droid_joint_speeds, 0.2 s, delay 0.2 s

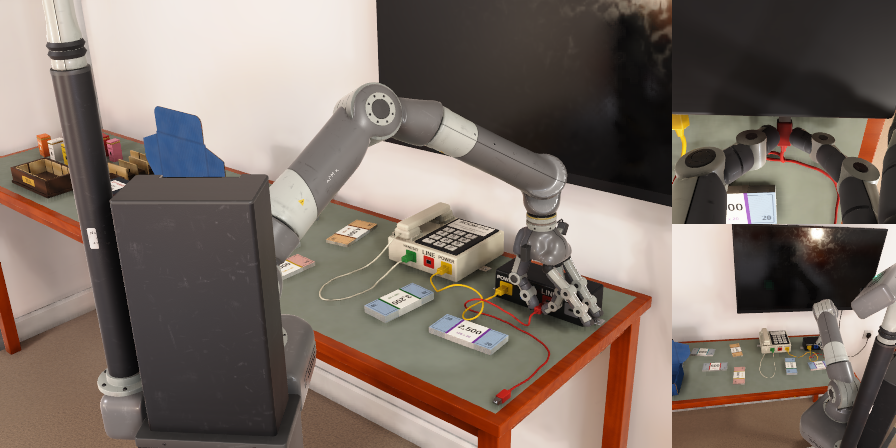R joints 31 54 -33 76 11 68 40, 475 -524 47, -1 -3 -100, -60 -80 3, 8, tips 0 -17 175, 30 113 167, 0 15 177, -30 126 155. Torso joints 671. Base. Camera -1084 -354 905, 91 15 -40, 14 -99 -5

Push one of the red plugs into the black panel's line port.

[0.02, 0.07, 0.00, -0.13, -0.02, 0.07, 0.01, 1.00, 0.000, 0.000, 0.000, 0.000, 0.014, -0.007, 0.000, 0.000, 0.000, 0.000, 0.000, 0.000, 0.000, 0.000, 0.000, 0.00]
